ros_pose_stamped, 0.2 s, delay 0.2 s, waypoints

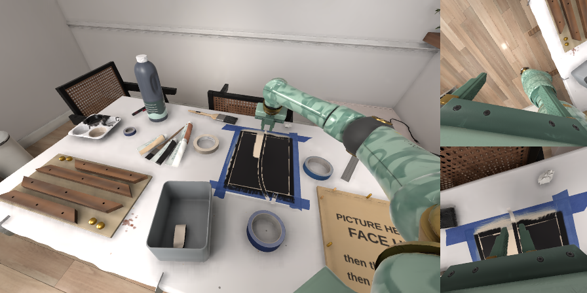R 625 -509 798, 22 -21 -95, -72 -70 -1, 24. L 385 432 1090, 0 0 -100, 0 -100 0, 110. Base. Head -29 44. Camera 184 -39 1270, 63 -35 -69, -48 -88 0
right_pose: {position: {x: 0.6251, y: -0.5086, z: 0.7982}, orientation: {x: 0.910, y: -0.385, z: 0.143, w: 0.055}}
right_gripper: {position: 0.0236}
left_pose: {position: {x: 0.3852, y: 0.4324, z: 1.0899}, orientation: {x: -1.000, y: 0.000, z: -0.001, w: 0.001}}
left_gripper: {position: 0.1100}
base: {forward: 0.0000, left: 0.0000, turn_left: 0.000}
head: {pan: -0.498, tilt: 0.764}

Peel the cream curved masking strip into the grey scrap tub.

right_pose: {position: {x: 0.6596, y: -0.5439, z: 0.7764}, orientation: {x: 0.910, y: -0.385, z: 0.144, w: 0.054}}
right_gripper: {position: 0.0240}
left_pose: {position: {x: 0.3858, y: 0.4323, z: 1.0895}, orientation: {x: -1.000, y: 0.000, z: 0.001, w: 0.000}}
base: {forward: -0.0002, left: -0.0001, turn_left: 0.000}
